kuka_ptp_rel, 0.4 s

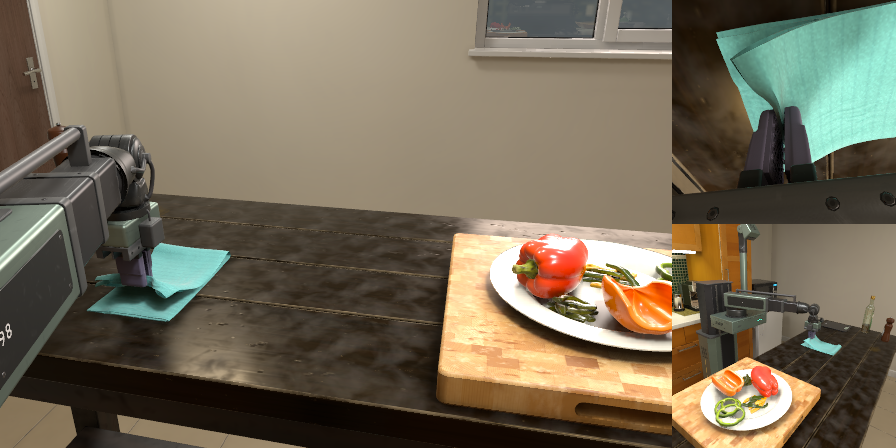R joints -18 84 70 -1 -89 -73, 582 168 50, 2 0 -100, 100 2 2, 6. Torso joints 702. Base. Camera -111 -317 453, 90 22 -38, 24 -97 -1

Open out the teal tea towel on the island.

PTP_REL {A1 2.06, A2 36.1, A3 36.2, A4 3.08, A5 -10.69, A6 -1.87}
GRIP(3.8)
